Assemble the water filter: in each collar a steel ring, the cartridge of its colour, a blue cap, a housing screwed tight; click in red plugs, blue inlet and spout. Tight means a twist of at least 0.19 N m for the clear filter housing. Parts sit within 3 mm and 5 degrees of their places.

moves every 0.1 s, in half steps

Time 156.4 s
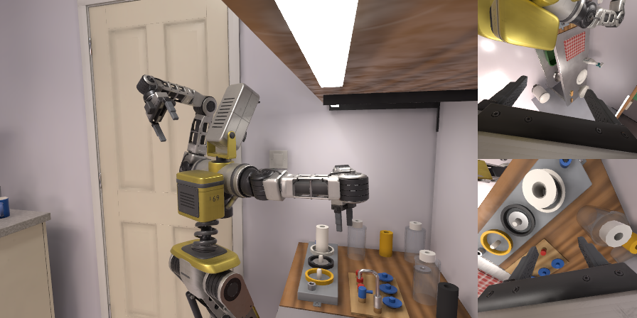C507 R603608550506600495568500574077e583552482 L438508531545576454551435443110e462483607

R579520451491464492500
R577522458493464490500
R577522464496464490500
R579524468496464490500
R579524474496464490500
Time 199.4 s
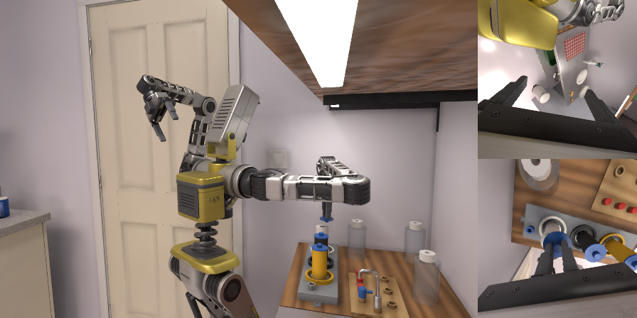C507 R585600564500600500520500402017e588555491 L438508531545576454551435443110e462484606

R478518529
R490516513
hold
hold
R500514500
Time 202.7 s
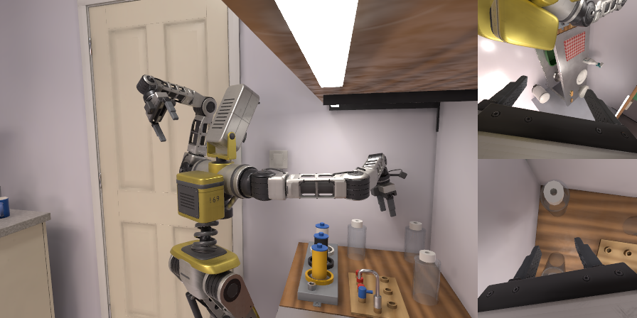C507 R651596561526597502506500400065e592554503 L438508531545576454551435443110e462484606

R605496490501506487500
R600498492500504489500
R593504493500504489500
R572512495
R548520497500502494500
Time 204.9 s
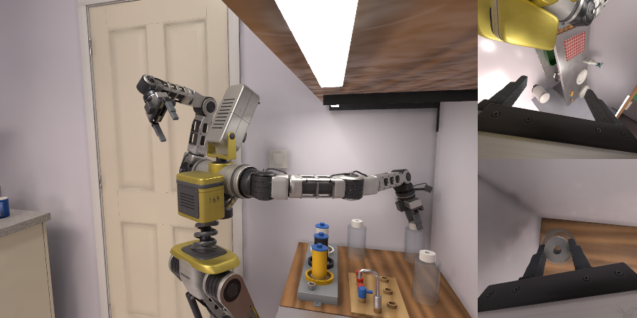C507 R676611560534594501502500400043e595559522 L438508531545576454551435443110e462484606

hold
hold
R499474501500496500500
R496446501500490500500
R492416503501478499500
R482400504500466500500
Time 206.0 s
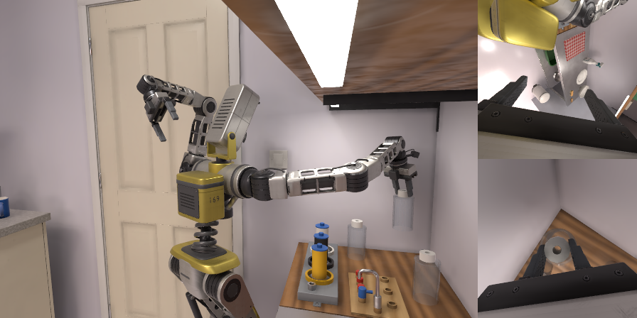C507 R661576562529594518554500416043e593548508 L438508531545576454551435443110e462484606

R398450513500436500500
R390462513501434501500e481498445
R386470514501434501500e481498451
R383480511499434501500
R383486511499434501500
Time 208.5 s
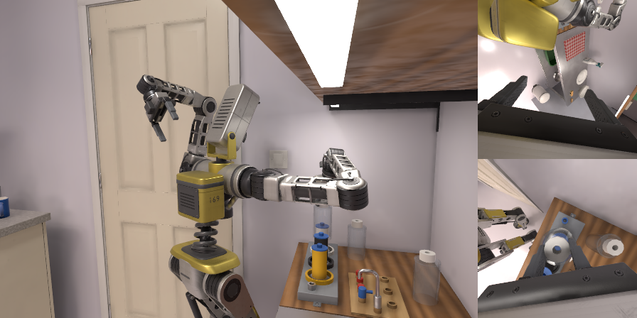C507 R583590567487594532593500537043e582555480 L438508531545576454551435443110e462484606

R500562500
R500548500
R500534500
R499526499
R499514499
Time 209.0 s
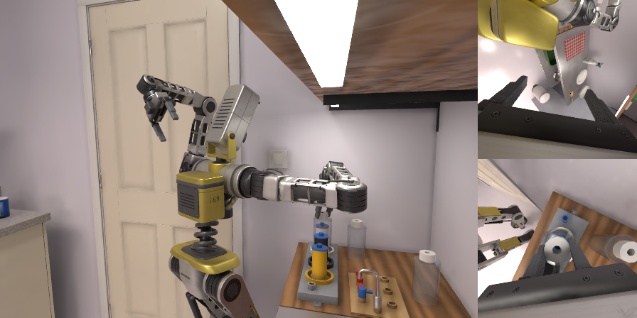C507 R583601567487594532593500536043e580557479 L438508531545576454551435443110e462484606

R500504500
hold
hold
R500498500
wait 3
R500500500500500500512
hold
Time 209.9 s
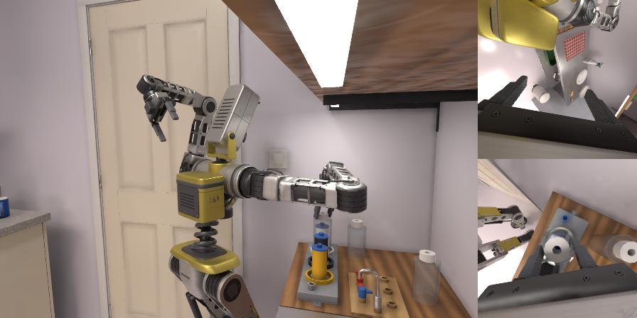C507 R583601567487594532593500537055e580557479 L438508531545576454551435443110e462484606

hold
hold
R499500499496488499500
R497502497486458492500
R497504497479426485500
R500504497474406478500
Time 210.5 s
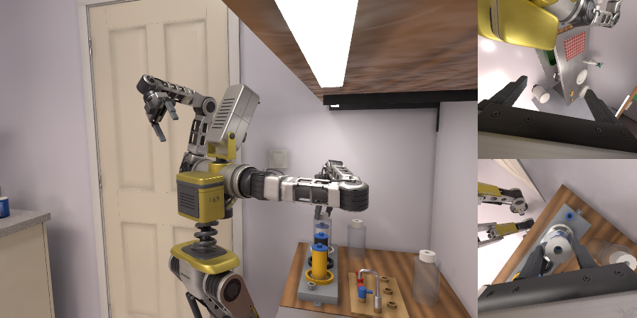C507 R582601567486597520579499562055e584558485 L438508531545576454551435443110e462484606

R501502496476396473500
R503502497483394472500
R503500500490398476500e515496528
R503500500497410486500
R501500501499422496500
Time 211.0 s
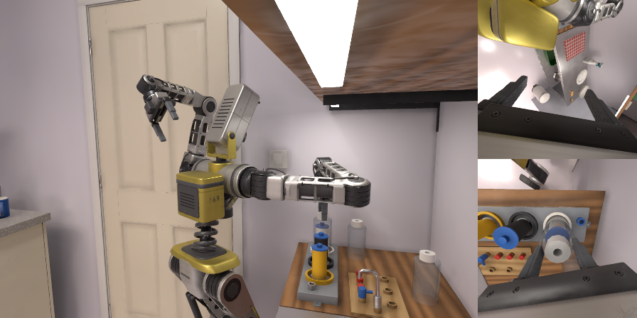C507 R583601567500600500498500600055e590558495 L438508531545576454551435443110e462484606

R500500500500432500500
R500500500500452500481
R500500500500490500500
R500502500500532500500
R500502500500576500500e501494499
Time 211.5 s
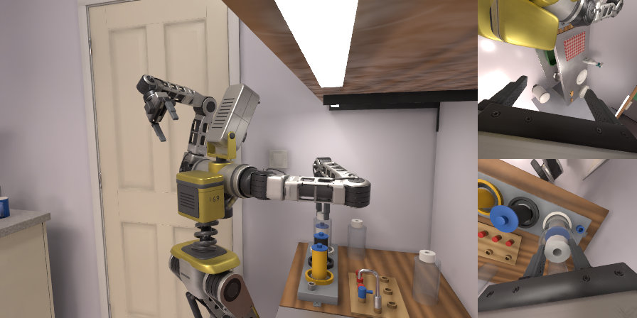C507 R583601567500600500475500597043e590558495 L438508531545576454551435443110e462484606

R500502500500606500492
R500502500500618500500
R500502500500618500500
R500502500501618501500
R500502500501618501500
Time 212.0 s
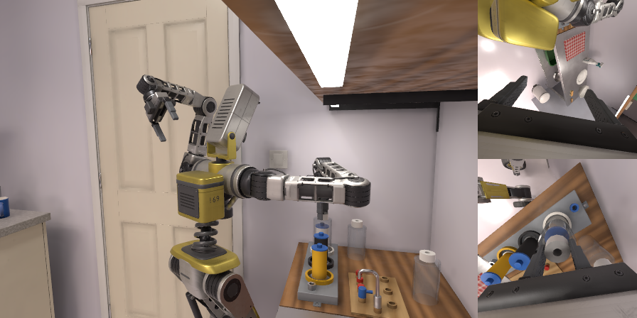C507 R583602567500600500570500572043e590558496 L438508531545576454551435443110e462484606

R500502500501618501500e500496494
R500502500501618501500
R500502500501618499500
R500502500501618499500
R500502500501618499500
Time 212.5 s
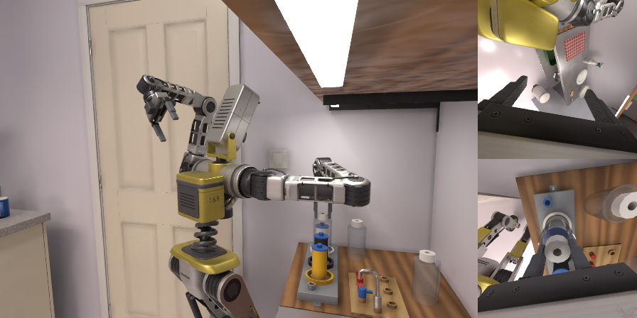C507 R583602567500600500596500472043e590557496 L438508531545576454551435443110e462484606

R500502500501618499500e501494496
R500502500501618499500
R500502500501618499500
R500502500501618499500
R500502500501618499500
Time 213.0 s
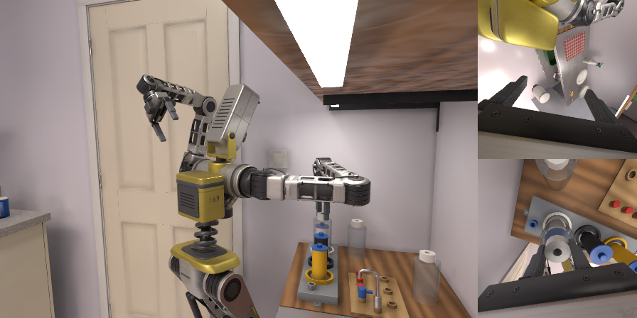C507 R583602567500600500531500405043e590557496 L438508531545576454551435443110e462484606

R500502500501618499500
R500502500501618499500e499494496 Le500502500
R500502500501616499500
R500502500501610499500
R500502500501592499500
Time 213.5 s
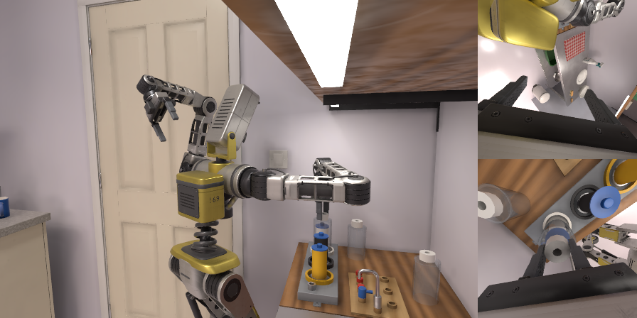C507 R583602567500600499424499435043e590556496 L438508531545576454551435443110e462484606

R500502500501566499500
R500500500501532499500
R500500500501510499500
hold
hold
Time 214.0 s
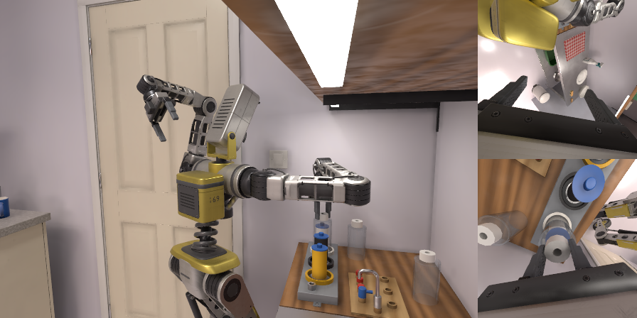C507 R583602567499600500408499460043e590556495 L438508531545576454551435443110e462484606

R500500500501500499511
hold
hold
hold
R500500500500480500500
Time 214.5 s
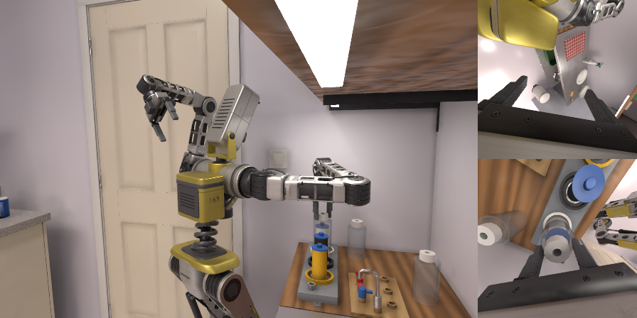C507 R583602567500600500408500460054e590557495 L438508531545576454551435443110e462484606

R500500500500434500500
R500500500500396500500
R500502500500382500500e501498501
R500500500500380500500
R500500500500380500500
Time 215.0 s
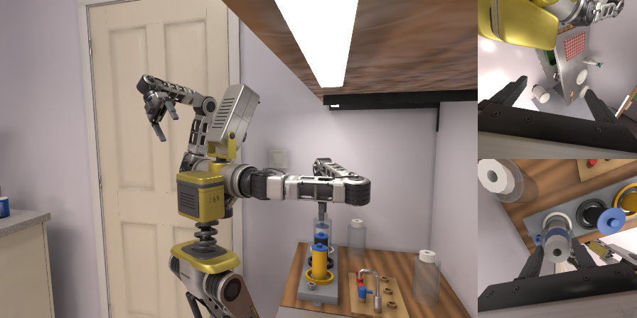C507 R583602567500600500471500404054e590557495 L438508531545576454551435443110e462484606

R500500500499378499500
R500500500501378499500e501498499
R500500500500380500500
R500500500500380500500
R500500500500378500500
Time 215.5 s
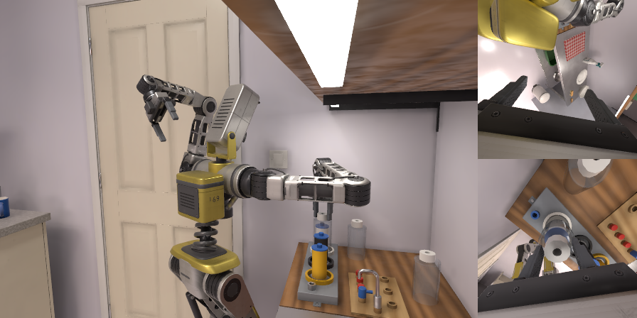C507 R583602567500600500564500423054e590557495 L438508531545576454551435443110e462484606

R500500500500378500500
R500500500500380500500e503496500
R500500500500380500500
R500500500500378500500
R500500500499378499500
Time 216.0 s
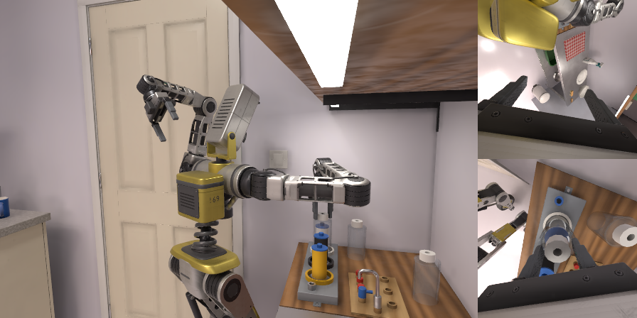C507 R583602567500600500594500535054e590557495 L438508531545576454551435443110e462484606

R500500500500380500500
R500500500500380500500
R500500500500378500500e500498497
R500500500500378500500
R500500500500388500500
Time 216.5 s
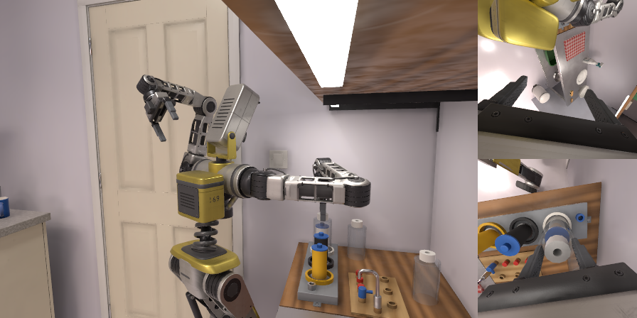C507 R583602567500600500510500599054e590558495 L438508531545576454551435443110e462484606

R500500500499408499500
R500500500499438499481
R500500500500484500500
R500500500500532500500
R500502500500576500500e501492499
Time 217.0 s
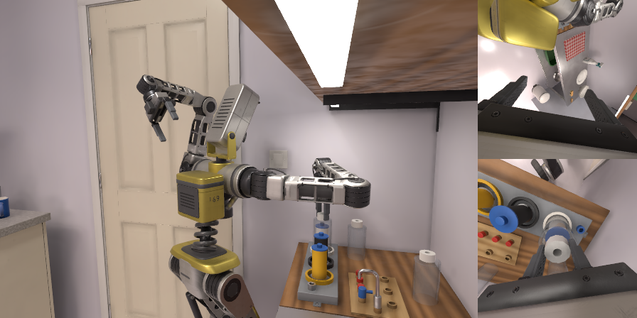C507 R583602567500600500475500597043e590558496 L438508531545576454551435443110e462484606

R500502500501606501500
R500502500501616501500
R500502500501618501500
R500502500503618500500
R500502500503618500500
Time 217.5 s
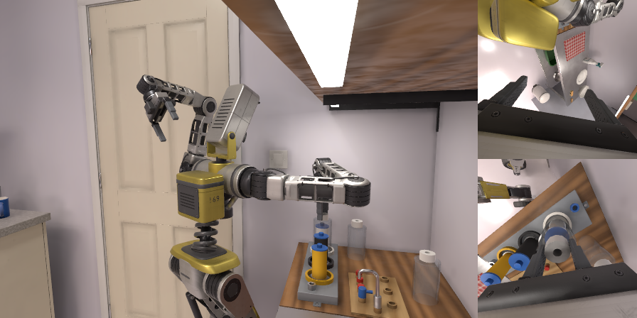C507 R583602567500600499570500572043e590558496 L438508531545576454551435443110e462484606

R500502500503618500500
R500502500503618500500e500494494
R500502500501618499500
R500502500501618499500
R500502500501618499500
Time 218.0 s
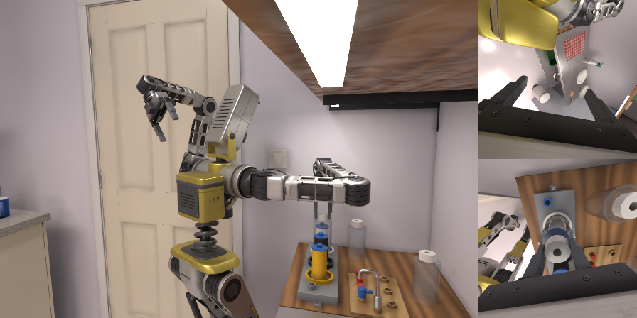C507 R583602567499600499596500472043e590557496 L438508531545576454551435443110e462484606

R499502499501618499500
R499502499501618499500
R499502499501618499500e500496494
R500502500501618499500
R500502500500618497500
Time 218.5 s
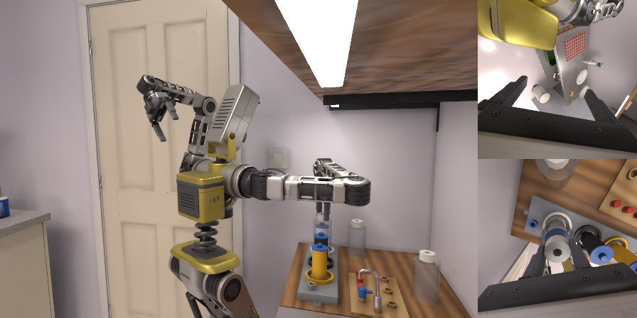C507 R583602567499600500520500402043e590557495 L438508531545576454551435443110e462484606

R500502500500618497500
R499502499500616497500
R499502499500616497500e501494499
R500502500499610499500
R500502500499592499500
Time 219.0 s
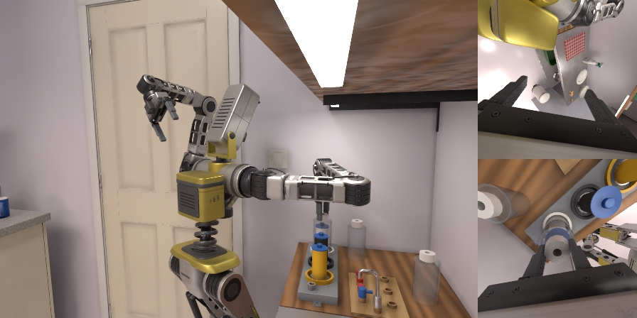C507 R583603567499600500424500434043e589556495 L438508531545576454551435443110e462484606

R500500500499566499500
R500500500499532499500
R500500500499510499500
hold
hold
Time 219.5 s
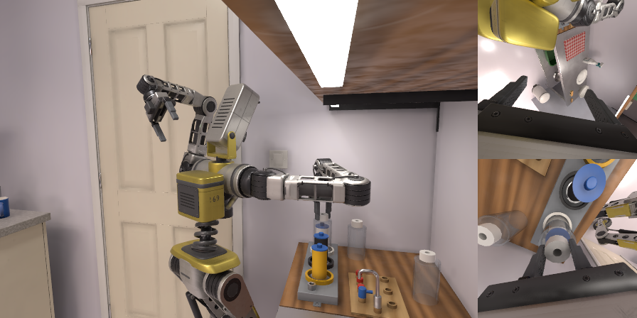C507 R583603567500600500408500460043e589557495 L438508531545576454551435443110e462484606

R500500500499500499511
hold
hold
hold
R500500500500480500500
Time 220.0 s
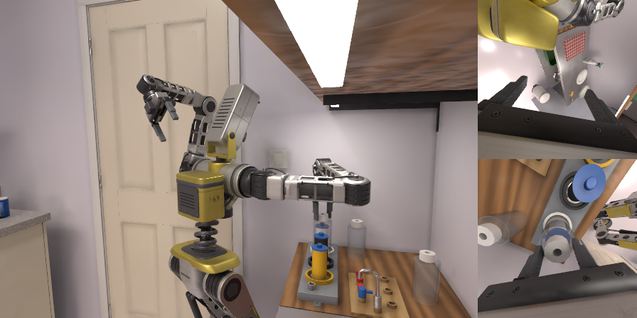C507 R583603567500600500408500460054e590557495 L438508531545576454551435443110e462484606

R500500500500434500500
R500500500500398500500
R500500500500382500500e501498499
R500500500500378500500
R500500500500378500500
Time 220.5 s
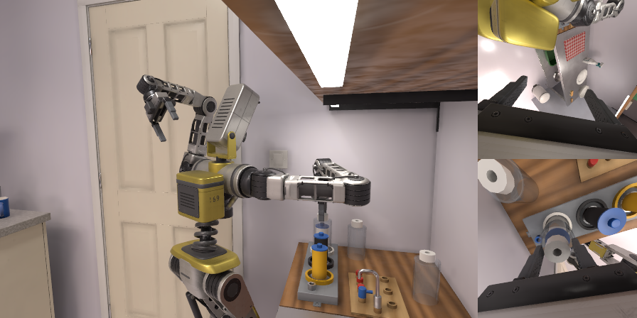C507 R583603567500600500471500404054e589557495 L438508531545576454551435443110e462484606

R500500500500380500500
R500500500500380500500
R500500500499378499500e501496499
R500502500499378499500
R500500500500380500500
